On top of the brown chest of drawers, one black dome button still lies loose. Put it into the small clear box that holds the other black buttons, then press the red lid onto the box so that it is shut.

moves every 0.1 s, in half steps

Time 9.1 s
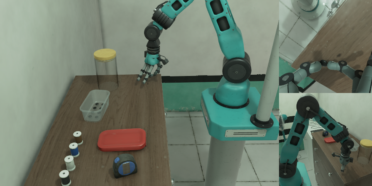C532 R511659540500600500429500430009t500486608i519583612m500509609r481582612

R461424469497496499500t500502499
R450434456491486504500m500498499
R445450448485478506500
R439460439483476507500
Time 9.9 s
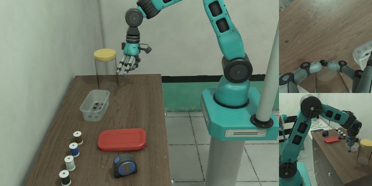C532 R485640515493598482451481415009t500486608i519583612m500509609r481582612

R429480426485478511500
R429484426486478513500
R429486426486478513500
R430488428486478513500
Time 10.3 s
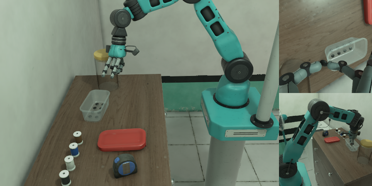C532 R470637499489595471467469411009t500486608i519583612m500509609r481582612

R430490428487478514500
R431492425485478515500
R431494427487480514500
R445496443490484513500
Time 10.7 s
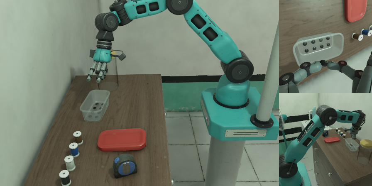C532 R455635483485590460485458410009t500486608i519583612m500509609r481582612

R460498458491488510500
R480498478
hold
hold
hold
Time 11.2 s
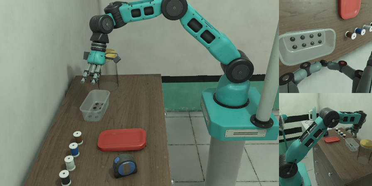C532 R451635479484589457490455411009t500486608i519583612m500509609r481582612

R498500501
R497504499
R496520491
R496538480
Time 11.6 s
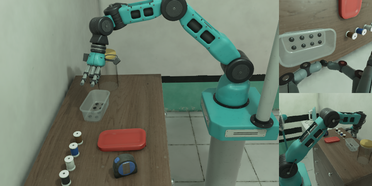C532 R451637478484589457489455411009t500486608i519583612m500509609r481582612

R492556471
R491568469
R491574469
R494572476
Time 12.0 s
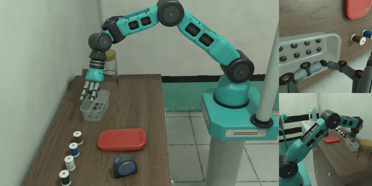C532 R449652472484589457490455411009t500486608i519583612m500509609r481582612

R495562485
R498550494
R499542498
R500532500
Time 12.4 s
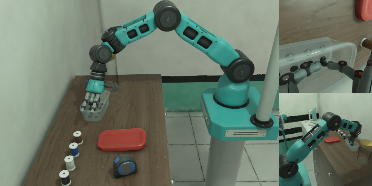C532 R449662470484589457490455411009t500486608i519583612m500509609r481582612

R499518498
hold
R500500500
hold
Rm500499500
Rt500501500
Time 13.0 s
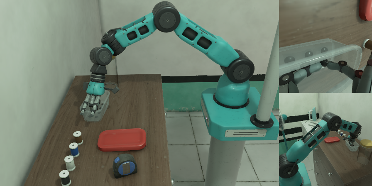C532 R448663470484589457490455411009t500486608i519583612m500509609r481582612

Rt500499500m500501500
hold
Rt500498500m500501500
Rm500502500
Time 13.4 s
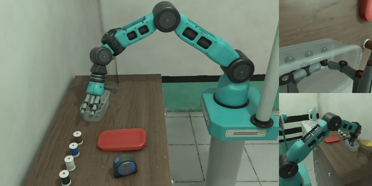C532 R448663470484589457490455411011t500485608i519583612m500510609r481582612

Rt500497500i500501499m500505500r500501499
Rt500497500i500502498m500506500r500502498
Rt500498500i500503497r500503497
hold
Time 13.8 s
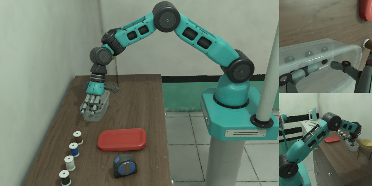C532 R448663470484589457490455411018t500482608i519582612m500515609r481581613

hold
Ri500502498r500502498
hold
Rr500502498
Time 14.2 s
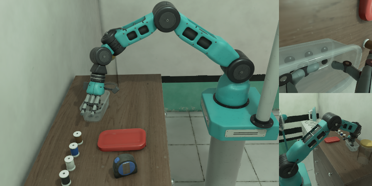C532 R448663470484589457490455411020t500482608i519581613m500516609r481580613

Ri500502498
Rr500504497
hold
Ri500504497
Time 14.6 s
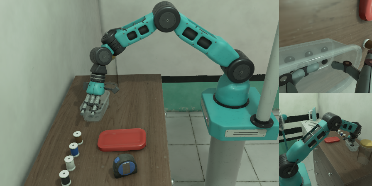C532 R448663470484589457490455411020t500482608i519580614m500516609r481582613

Rr500503497
Rr500503497
R500488500i500503497r500503497
R500460500i500503497r500502498
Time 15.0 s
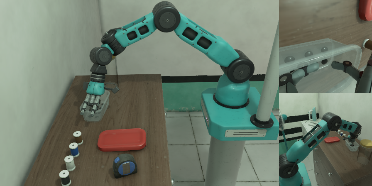C532 R448663470484589457490455411020t500482608i519583611m500516609r481583612

R505430496i500503497
R510408489
R517414484499506498500r500504496
R517446484499518494500
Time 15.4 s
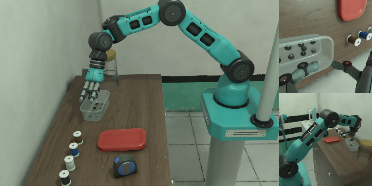C532 R450646468483589457488455412020t500482608i519583611m500516609r481582612

R513478486499530487500
R510492487498536486500
R509494490498536486500
R510496489497536488500
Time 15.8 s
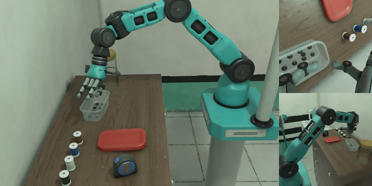C532 R453643466482590461463456418020t500482608i519583611m500516609r481582612

R510498489497538488500
R513498486497536488500
R515500485499536487500
R515500485499538487500
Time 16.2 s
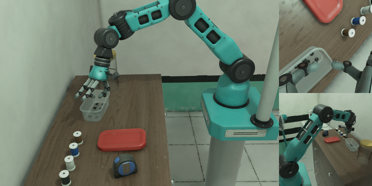C532 R455642463479591465439460432020t500482608i519583611m500516609r481582612

R516500482497538488500
R516500482495536489500
R516500482496536491500
R514500483498538490500
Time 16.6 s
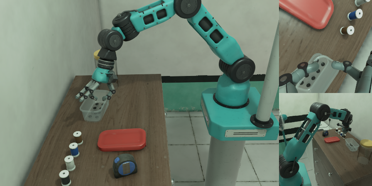C532 R459642460477592468419464453020t500482608i519583611m500516609r481582612

R518500481498538490500
R518502481496538491500
R518502481496538491500
R514500483496538491500
